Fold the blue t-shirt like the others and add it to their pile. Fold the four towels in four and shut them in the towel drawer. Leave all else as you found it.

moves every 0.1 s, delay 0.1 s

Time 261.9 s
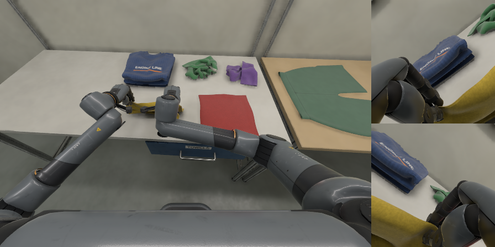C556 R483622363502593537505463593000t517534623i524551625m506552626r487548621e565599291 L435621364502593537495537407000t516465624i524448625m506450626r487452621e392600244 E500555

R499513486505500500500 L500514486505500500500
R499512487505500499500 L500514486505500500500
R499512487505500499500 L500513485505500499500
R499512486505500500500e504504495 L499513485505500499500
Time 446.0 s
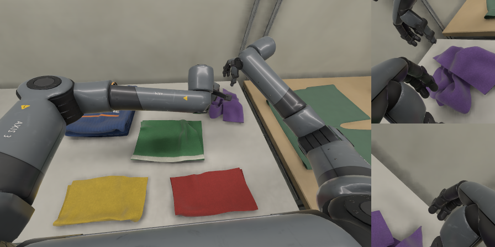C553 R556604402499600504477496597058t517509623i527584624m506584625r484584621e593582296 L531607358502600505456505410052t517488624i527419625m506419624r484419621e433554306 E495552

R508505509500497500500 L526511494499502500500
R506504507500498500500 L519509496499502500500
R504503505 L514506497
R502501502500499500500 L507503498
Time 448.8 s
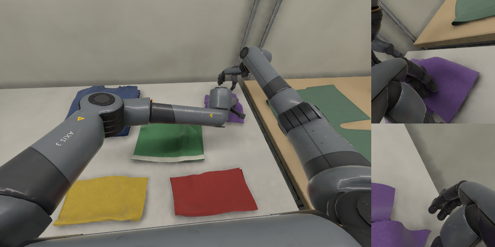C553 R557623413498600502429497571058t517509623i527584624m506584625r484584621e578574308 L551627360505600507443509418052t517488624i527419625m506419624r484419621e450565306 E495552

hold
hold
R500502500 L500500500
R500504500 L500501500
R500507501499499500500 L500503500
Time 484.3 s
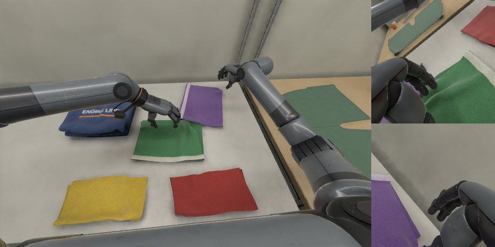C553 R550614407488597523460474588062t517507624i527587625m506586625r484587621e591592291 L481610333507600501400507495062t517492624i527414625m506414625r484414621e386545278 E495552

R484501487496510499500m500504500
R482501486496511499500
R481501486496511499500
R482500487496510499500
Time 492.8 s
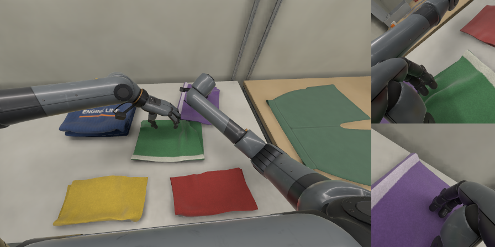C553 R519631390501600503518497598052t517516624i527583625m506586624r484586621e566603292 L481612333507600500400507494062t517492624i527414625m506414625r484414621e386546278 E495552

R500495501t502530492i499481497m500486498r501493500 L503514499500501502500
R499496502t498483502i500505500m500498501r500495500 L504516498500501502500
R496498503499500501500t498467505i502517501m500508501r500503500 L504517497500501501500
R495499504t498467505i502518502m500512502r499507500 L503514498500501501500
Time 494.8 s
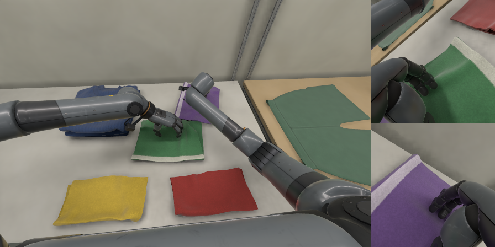C553 R517632391500600503518497598064t517506624i527587625m506587624r484587621e564602293 L483625332504600500400504497062t517492624i527414625m506414625r484414621e389552281 E495552

hold
Rm500500501 L500502500
L501504500
L502506499500501501500
Ri500501499 L502508499
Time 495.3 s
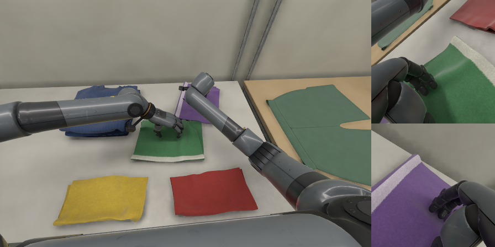C553 R517632392500600503519497598064t517506624i527587625m506587625r484587621e564602293 L484627331504600500400504497062t517492624i527414625m506414625r484414621e389553282 E495552

L502508499500501501500
L502508499500501501500
L502507499500501501500
L501505499500501501500
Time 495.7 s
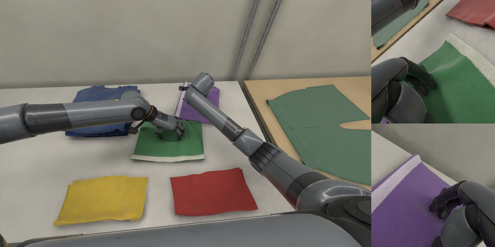C553 R517632391500600503519497598064t517506624i527588624m506587625r484587621e564602293 L484630331502600500400502499062t517492624i527414625m506414625r484414621e391554283 E495552

Ri500500501
Rm500500499
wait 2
L500502501
hold
L500503500
L500504500
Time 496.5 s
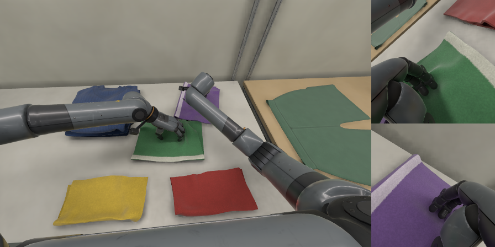C553 R517632392500600503518497598064t517506624i527587625m506587624r484587621e564602294 L484631331502600500400502499062t517493624i527414625m506414625r484414621e391555283 E495552

Ri500499500m500500501 Lm500499500
hold
L500504500
hold
L500504500499500500500
hold
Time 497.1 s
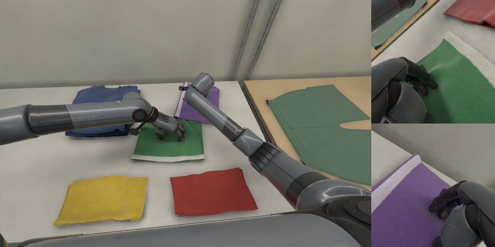C553 R517632392500600503518497598064t517506624i527587625m506587625r484587621e564602294 L485631331502600500400502499063t516493624i527414625m506414624r484414621e391555283 E495552

L500505500t501499500
Rt501499500
L500504500
Li500499501
Ri500500499
hold
Rm500500499
Rt500503500i500496500m500497499r500498500 Lt501496500m500502501r500503500
Rt500505500i499493501m500495500r500495500 Lt500495500i500501499m500505500r500505500
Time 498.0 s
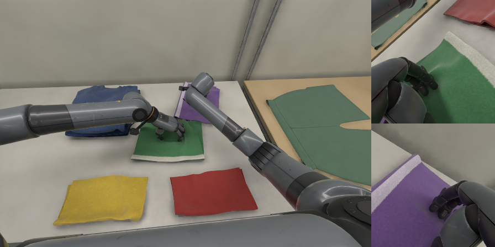C553 R517632392500600503518497598064t517506623i527587624m506587624r484587621e564602294 L485631331502600500400502499062t517493624i527414625m506414624r484415621e391555283 E495552

R500505500 L500505500500500499500
Rt500505500i499494500m500495500r500495500 Lt500494500i500503499m500505500r500505500
Rt500506500i500495500m500495500r500495500 L499504500499500500500i500505500m500505500r500505500
Ri500495500m500495500r500495500 Li499505500m500505500r500505500
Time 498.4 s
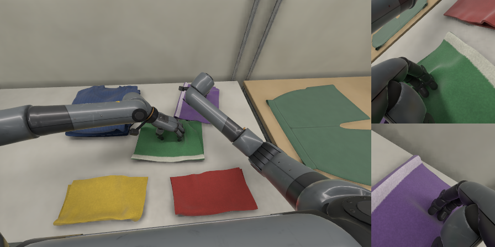C553 R517632392500600503518497598055t516508623i527580625m506581624r484581621e564603294 L485631331503600500400503499056t516491623i527417624m506419624r485421621e391555283 E495552

R501506501t501506500i500495500m500495500r500495500 Lt501495500i499505500m500505500r500505500
Ri500495500m500495500r500495500 L500505501t501495500i500505500m500505500r500505500
Rt501506500i500495500m500495500r500495500 Lt501495500i500505500m500505500r500505500
Ri500495500m500495500r500495500 Lt501495500i500505500m500505500r500505500
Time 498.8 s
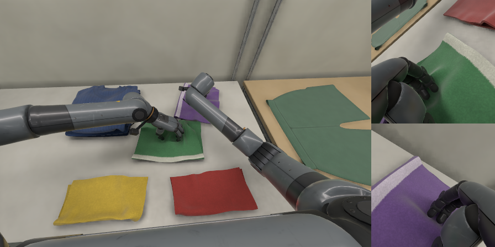C553 R517632392500600503518497598048t516511623i526575625m506575624r485575621e564603294 L485631331503600500400503499049t516489623i526422625m506424624r485427621e391555284 E495552

Rt500506500i500495500m500496500r501494500 Lt501494500i500505500m500504500r500505500
Rt500506500i499495500m500496500r501494500 Li500505500m500504500r500505500
Rt500506500i499494500m500496500r501494500 L499504501t500494500i500505500m500504500r500505500
Rt501506500i499494499m500496500r501494500 Lt500494500i500505500m500504500r500505500
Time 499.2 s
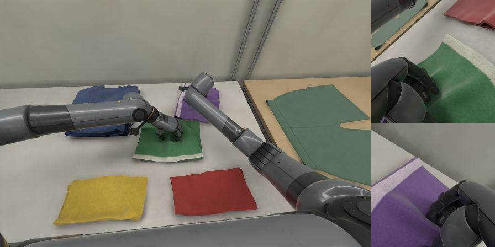C553 R517632392500600503518497598040t516513623i526570625m506570624r486568621e564603294 L485631331502600500400502499042t516486623i526426625m506429624r486433621e391555284 E495552

Rt501506500i499494499m500496500r501494500 L500505501t500494500i500505500m500504500r500505500
Rt501506501i499494500m500496501r501494500 Lt500494500i500505500m500504500r500505500
Rt501507500m500496500r501494499 Lt501494500i500505500m500504500r500505500
Rt500507500i500495500m500496500r501494499 Lt501494500i500505500m500504501r500506500
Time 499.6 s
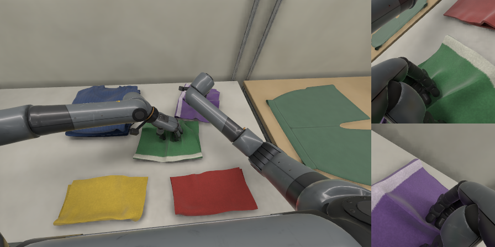C553 R517632392500600503518497598032t516516624i525564625m506566625r486561621e564603294 L485631331503600500400503499033t516482624i526431625m506434624r486439621e391555284 E495552

R501506501t500508500i499494500m500495500r501494500 L499505501t501494500i499505500m500504501r501506500
Rt500508500i499493500r500495500 Lt501493500i499506500m500504500r501506500
Rt501503499i499493499m500495500r500495500 Lt500493500i499506500m500505500r501506500
Rt501502499i499491499m500495500r501494500 Lt500492500i499507500m500505500r501506499
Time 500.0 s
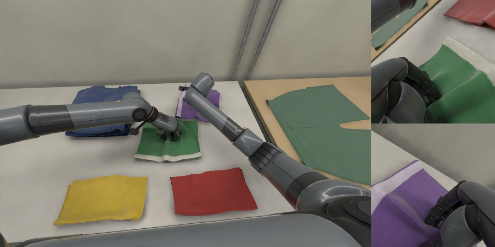C553 R517632392500600503518497598023t516520624i525559626m506560624r487554621e564603294 L485631331503600500400503499025t516478624i525436625m506438625r487446622e391555284 E495552

Ri499492499m500495500r501494500 Lt500492500i499507500m500505500r501506499
Ri499493499m500495500r500495500 Lt501496499i499508499m500506499r500505499
Ri499492498m500495500 Li499509499m500506499
Rm500495500 Li499509499m500506500
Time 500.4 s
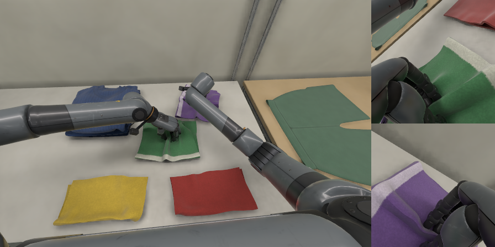C553 R517632392500600503518497598018t516519623i524553625m506554624r487548621e564603294 L485631331503600500400503499019t516477624i524442626m506443625r487451621e391555283 E495552

Rm500495500 Li500503499m500506500
Ri500499500m500495500 Lm500506500r500501500
Rt501513499i500496499m500499499 Lt502481496i499513495m500505497
Rt503530493i499486494m500494496 Lt504466489i498522491m500509494
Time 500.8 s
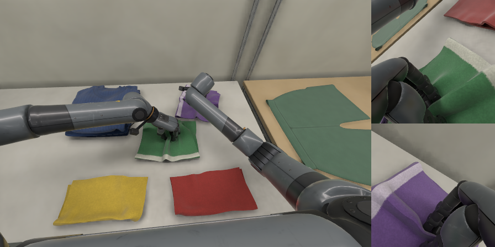C553 R517632392500600503518497598013t516519623i524550625m506550625r487548621e564603294 L485631331503600500400503499013t517476623i524446625m506446626r487452621e391555283 E495552

Rt505544485i498478489m500490494 Lt505456480i498527487m500512492
Rt506543481i498476487m500488494
Rm500487493 Lt506459481i498525488m500513494
Rt506541480m500485493 Lt508460481i498525487
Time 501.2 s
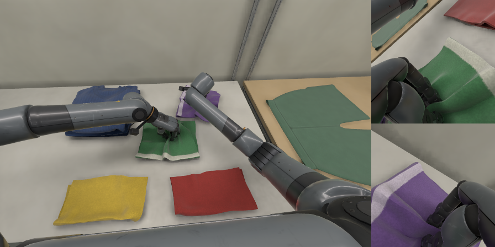C553 R517632392500600503518497598003t517529623i524548624m506549624r487548621e564603294 L485631331503600500400503499004t513470622i524450624m506448623r487452621e391555283 E495552

Lt509459481i498525487m500513495
Rt506541481 Lt509458480i498525486m500514494
Rt506542480
R500505500 L499505501
Lt509457479m500514493
hold
L498504500
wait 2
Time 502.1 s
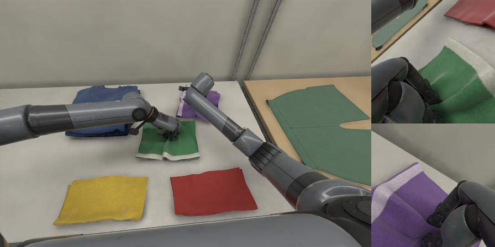C553 R517632392500600503518497598003t517529623i524548624m506549625r487548622e564603294 L485631331503600500400503499003t513470623i524451624m506449625r487451621e390555283 E495552

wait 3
R500503500 L499502501
R500500500 L499500501
R500496500 L499496500
R500492500i498475486 L499492500
R500488500 L500488500
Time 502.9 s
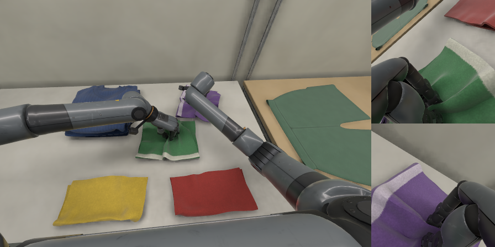C553 R517630391500600503519497598002t517530623i524549624m506549625r487548621e564602293 L484629330503600500400503499003t513470623i524451624m506449625r487451621e390554282 E495552

R500485500 L501486500
R500485500 L501486500
R500486500 L500486500
R500485500 L500486500
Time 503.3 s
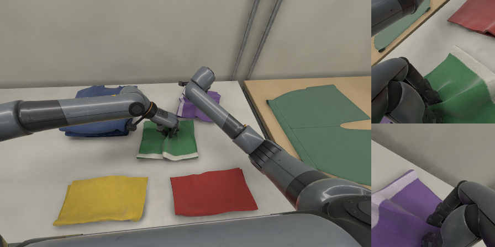C553 R517624391500600503519497598002t517530623i524549624m506549625r487548621e564601295 L485623330503600500400503499003t513470623i524451624m506449625r487451621e389552282 E495552

R500485500 L500487500
R500486500 L500487500
R500486500 L501486500500500499500
R500486500 L501487500
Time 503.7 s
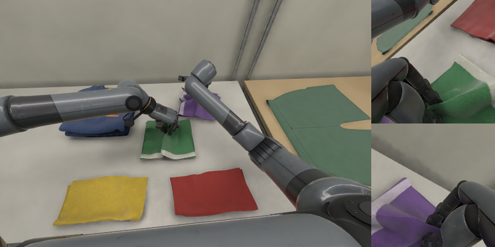C553 R517618391500600503519497598002t517530623i524549624m506549625r487548621e564599297 L484617330503600500400503499003t513470623i524451624m506449625r487451621e389549281 E495552

R500488500 L500489500
R500491500 L500491500
R500494499 L500494500
R500497500 L500497500
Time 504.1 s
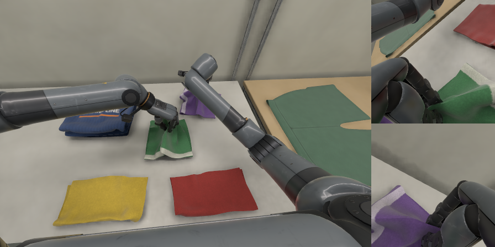C553 R517613391500600503518497598002t517530623i524549624m506549625r487548621e563598298 L485613331503600500400503499003t513470623i524451624m506449625r487451621e388548281 E495552

R500499500
hold
hold
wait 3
L500497499
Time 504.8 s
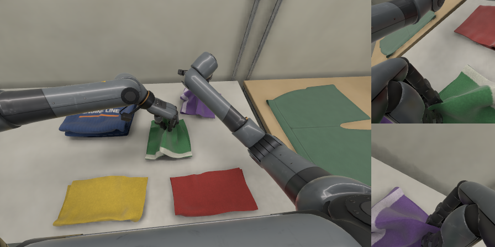C553 R517613391500600503519497598002t517530623i524549624m506549625r487548621e563598298 L485613331503600500400503499003t513470623i524451624m506449625r487451621e388548281 E495552

L500495499500500499500
L500492499500500497500e498495497
R500499500 L500489499500500496500
L500487499500500496500
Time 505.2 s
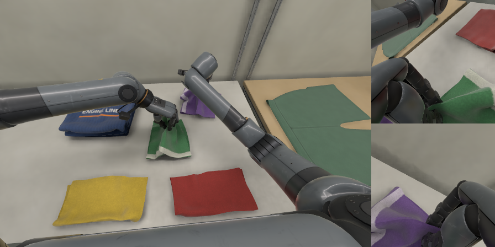C553 R517613391500600503518497598002t517530623i524549624m506549625r487548621e563598298 L485609330507600500400507499003t513469623i524451624m506449625r487451621e387546279 E495552

L500486499500500496500
L501486499500500496500
L500485499500500496500
L500486499500500496500
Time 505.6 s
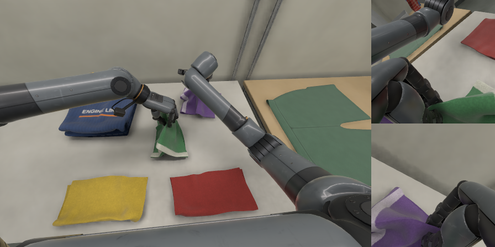C553 R517613391500600503519497598002t517530623i524549624m506549625r487548621e563598298 L485603330513599500401513499003t513469623i524451625m506449625r487451621e386545277 E495552

L500486498500500496500
L500487498500500496500
L500489499499500496500m500515492
L501491499499500497500
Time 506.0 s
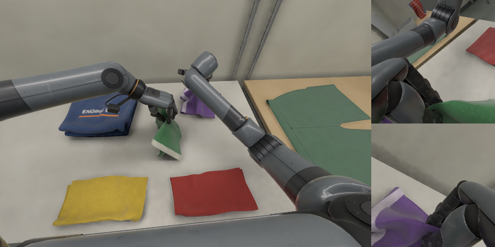C553 R517612391500600503519497598002t517530623i524549624m506549625r487548621e563598298 L485597329519598500402519499003t513469623i524451625m506449625r487451621e384544275 E495552

L501493500500500498500
L500496500
hold
hold
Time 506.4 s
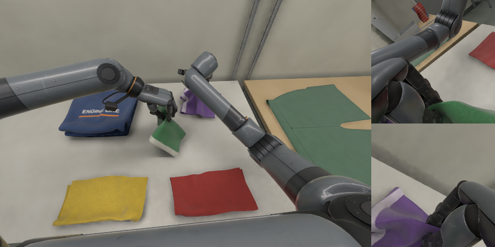C553 R517613391500600503519497598002t517530623i524549624m506549625r487548621e563598298 L485595329521598500402521499003t513469623i524451625m506449625r487451621e384544274 E495552

hold
hold
hold
hold
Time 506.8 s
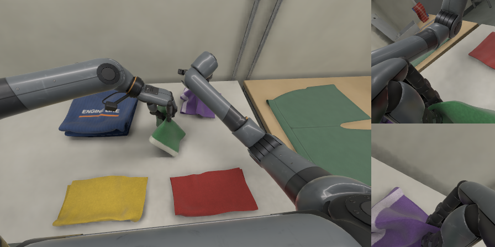C553 R517613391500600503519497598002t517530623i524549624m506549625r487548621e563598298 L485595329521598500402521499003t513469623i524451625m506449625r487451621e384544274 E495552

R500495499 L499498499
R500490499501499499500 L497496498500500501500
R501485499 L494494498
R501482499501499500500 L493492497500500502500
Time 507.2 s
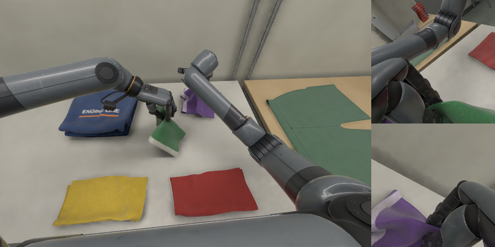C553 R518609391501600504518496598002t517530623i524549624m506549625r487548621e563597299 L484594329520598500402520499003t513469623i524451625m506449625r487451621e383543273 E495552

R501479499501499500500 L492492497500500503500
R501479498501498499500e504492505 L491492497500499503500
R502480498502498499500 L490494497500499502500
R502482497502498500500 L490495496500500502500
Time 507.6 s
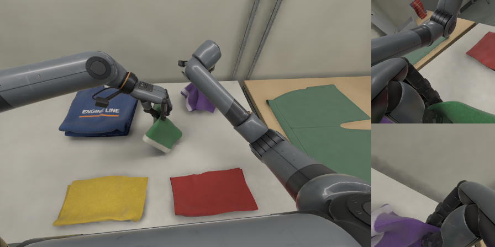C553 R518600391502600506515494599002t517530623i524549624m506549626r487548621e564594300 L480591328516599500401516498003t513469623i524451625m506449625r487451621e382541270 E495552

R505484497501495500500 L490497496500500504500
R507485496501492500500 L490498496500499505500
R510486494501490500500 L489499496500499505500
R513486492501489500500t505541480 L489499497500500505500
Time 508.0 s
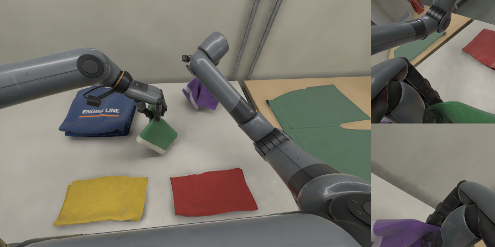C553 R521594389501600508505492600002t517530623i524549625m506549626r487548621e568594300 L475591326510600500401510497003t513469623i524451624m506449625r487452621e381539267 E495552

R514487491501489500500 L490498497499500505500e499492496
R515490491501490500500 L490499497499499505500
R515493491501490500500 L492499497500499505500t509457479
R514495490501489500500 L493499497500500505500
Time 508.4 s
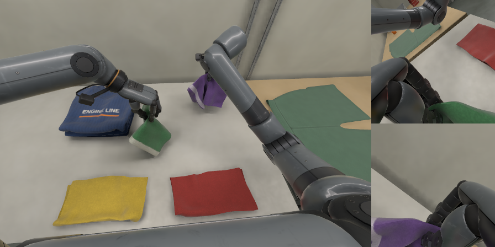C553 R527589385499599510489490599002t518531623i524549625m506549625r487548621e575595297 L470590325502600500400502496003t513470623i524451624m506450625r487452621e380536265 E495552

R513496490500489500500 L494500498500500505500
R513498491500490500500 L495500498500499504500
R513498491500490500500 L496500498500499504500
R512498490500489500500 L496500498500500504500
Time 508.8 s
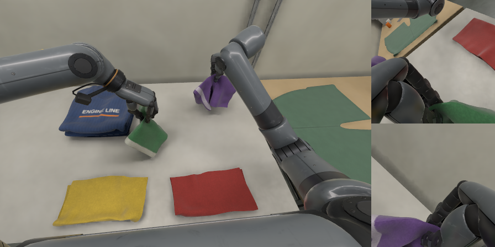C553 R533588381498599510473489596002t518531623i524550625m506549625r487548621e581596293 L468590324496600500400496495003t513470623i524451624m506450625r487452621e380535265 E495552

R513498489500489500500 L496500498500500504500
R513499489499489500500 L497500499499500504500
R512499489499489500500 L497501499499500503500
R512499490500490500500 L497501499500500503500
